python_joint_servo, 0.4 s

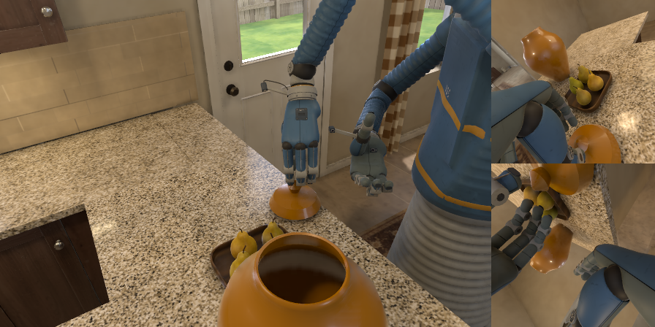R joints 35 24 100 111 -19 -17 58, 370 264 249, -7 66 75, -5 74 -67, 154, tips 27 -18 196, 37 167 198, 7 168 200, -22 168 194. L joints 135 -15 15 104 -39 -57 151, 581 234 137, 0 0 -100, 17 -99 0, 54, tips 26 -35 198, 37 -115 200, 7 -115 199, -22 -116 193. Torso joints 402. Camera 440 1124 756, 27 -80 -54, -96 -27 -7
right.servo_j([0.615, 0.423, 1.744, 1.939, -0.339, -0.292, 1.019])
right.gripper.move(0.154)
right.move_thumb(0.027, -0.018, 0.196)
right.move_index(0.037, 0.167, 0.198)
right.move_middle(0.007, 0.168, 0.200)
right.move_ring(-0.022, 0.168, 0.194)
left.servo_j([2.355, -0.268, 0.259, 1.815, -0.679, -0.990, 2.640])
left.gripper.move(0.054)
left.move_thumb(0.026, -0.035, 0.198)
left.move_index(0.037, -0.115, 0.200)
left.move_middle(0.007, -0.115, 0.199)
left.move_ring(-0.022, -0.116, 0.193)
torso.move(0.402)

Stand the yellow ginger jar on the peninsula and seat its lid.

right.servo_j([0.616, 0.423, 1.744, 1.938, -0.339, -0.292, 1.019])
right.move_thumb(0.026, -0.017, 0.196)
right.move_index(0.037, 0.166, 0.199)
left.servo_j([2.335, -0.276, 0.250, 1.811, -0.682, -0.974, 2.649])
left.gripper.move(0.053)
left.move_thumb(0.027, -0.037, 0.198)
left.move_index(0.037, -0.113, 0.200)
left.move_middle(0.007, -0.113, 0.199)
left.move_ring(-0.022, -0.114, 0.194)
